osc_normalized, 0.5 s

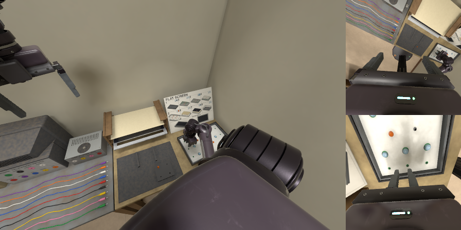R 338 -417 62, 0 -1 -100, -93 37 0, 24. L 512 25 604, 0 0 -100, 0 -100 0, 110. Base. Head -43 47. Camera 114 -55 806, 50 -46 -73, -68 -73 0

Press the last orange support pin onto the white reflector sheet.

[0.098, 0.720, 0.000, 0.000, 0.000, 0.000, 0.57, -0.002, -0.001, 0.000, 0.000, 0.000, 0.000, -1.00, 0.000, 0.000, 0.000, 0.000, 0.000]
